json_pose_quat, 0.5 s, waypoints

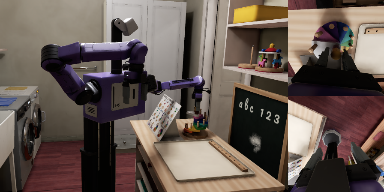R 385 -175 1258, 0 0 -100, 0 -100 0, 94. L 125 748 1011, 1 0 -100, 69 -73 1, 44. Base. Camera 1172 -946 1505, -68 71 -21, 72 69 3
{"right": {"position": [0.385, -0.175, 1.258], "rotation": [0.000, 1.000, 0.001, 0.000], "gripper": 0.094}, "left": {"position": [0.125, 0.748, 1.011], "rotation": [0.002, 0.929, 0.369, 0.003], "gripper": 0.044}, "base": [0.000, 0.000, 0.000]}

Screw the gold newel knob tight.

{"left": {"position": [0.125, 0.748, 1.010], "rotation": [0.002, 0.585, 0.811, 0.001]}}
